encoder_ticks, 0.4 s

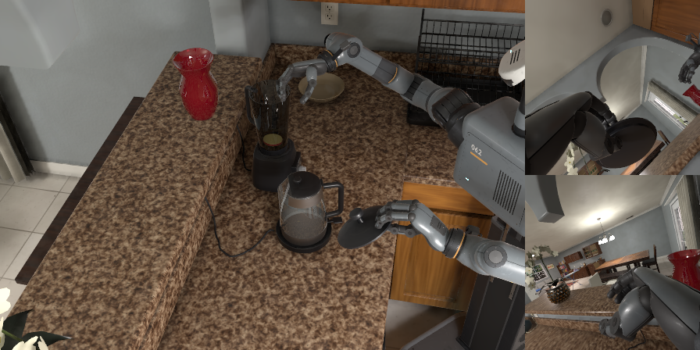R joints -31 55 68 114 -86 58 -133, 420 -480 509, 70 54 -47, 68 -71 20, 39, tips 17 18 124, 26 74 125, 6 74 125, -15 75 121. L joints 49 87 -32 126 -131 -4 -134, 502 23 505, 57 -71 -42, -16 41 -90, 14, tips 17 -31 123, 25 -62 124, 6 -62 124, -14 -58 121. Torso joints 822. Camera 1142 713 1540, -33 -65 -69, -86 51 -7
1695,2679,2822,3348,1069,2703,532,39,17,18,124,26,74,125,6,74,125,-15,75,121,2601,3037,1688,3486,554,2001,525,14,17,-31,123,25,-62,124,6,-62,124,-14,-58,121,822

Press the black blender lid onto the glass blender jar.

1740,2823,2764,3306,1146,2774,472,39,17,19,124,26,75,125,6,75,125,-15,75,121,2748,2923,1548,3452,498,2017,548,0,19,-47,118,24,-52,121,6,-57,122,-14,-56,120,822
